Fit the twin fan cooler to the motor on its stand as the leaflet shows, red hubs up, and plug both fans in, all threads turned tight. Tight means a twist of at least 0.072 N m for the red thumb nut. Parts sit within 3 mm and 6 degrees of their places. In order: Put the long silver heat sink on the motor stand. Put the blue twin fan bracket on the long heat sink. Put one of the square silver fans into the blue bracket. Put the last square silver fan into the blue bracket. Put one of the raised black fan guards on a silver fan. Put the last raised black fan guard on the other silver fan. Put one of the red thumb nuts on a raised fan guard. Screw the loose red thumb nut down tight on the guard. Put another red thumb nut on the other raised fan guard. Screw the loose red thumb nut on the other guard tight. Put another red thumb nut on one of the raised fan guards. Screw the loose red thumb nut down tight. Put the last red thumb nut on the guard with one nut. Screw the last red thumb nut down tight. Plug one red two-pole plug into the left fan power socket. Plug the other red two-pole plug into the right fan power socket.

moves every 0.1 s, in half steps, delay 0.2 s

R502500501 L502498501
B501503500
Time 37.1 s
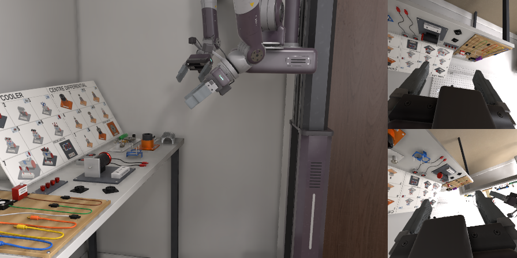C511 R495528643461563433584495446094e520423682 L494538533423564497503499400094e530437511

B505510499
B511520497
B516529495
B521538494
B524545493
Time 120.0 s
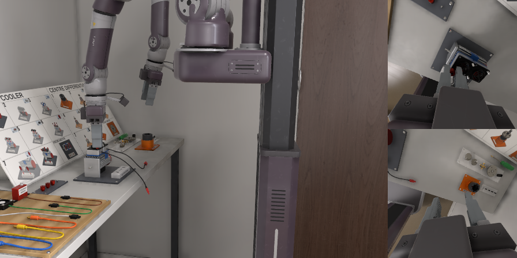C511 R455550628479597514462479590052e477425614 L422575557500600501496499600012e447455539

L503498499500602500500
L503498499502604501500
L503498499502604501500
L503498499500604500500
L503498499500602500500
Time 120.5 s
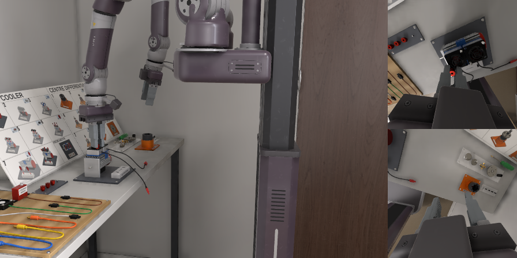C511 R455550628479597514462479590052e477425614 L422576557500600501577500564012e447455539

L503498499502602501500
L503498499502602501500
L503498499500604500500
L503498499500604500500
L503498499500602500500
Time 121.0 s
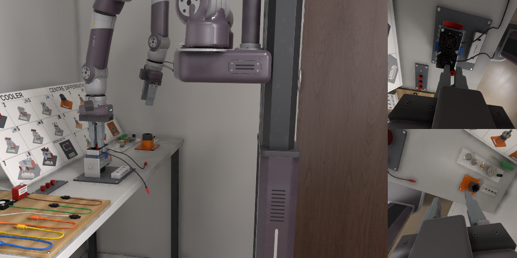C511 R455550628479597514462479590052e477425614 L422576557500600501596501473012e447455539

L503498499502604501500
L503498499502604501500
L503498499502602501500
L503498499502600501500
L503498499502594501500
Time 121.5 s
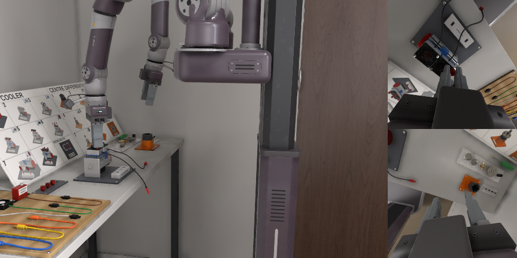C511 R455550628479597514462479590052e477425614 L423576557500600501534501406012e447455539

L503498499502582501510
L503498499500548500507
L503498499500518500500
hold
L501500498502494501500
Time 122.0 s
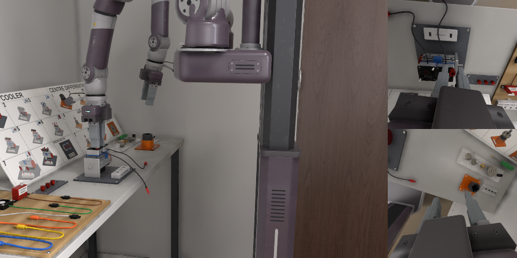C511 R456550628479597514462479590052e477425614 L423576557500600500468500405019e447455539

L501498498502464501500
L502496497500432500500
L502496497500410500500
L501496498500400500500
L501496498501396498500
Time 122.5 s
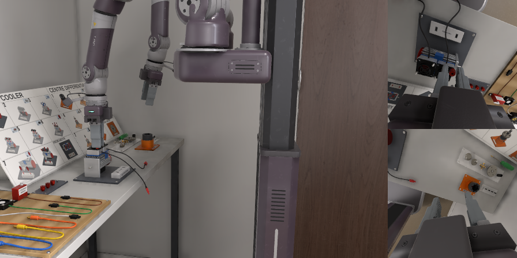C511 R455550628479597514462479590052e477425614 L423575557500600501501501400019e447455539

L501498498501396498500
L501498498498394499500
L501498498498394499500
L501498498500394500500
L501498498500396500500
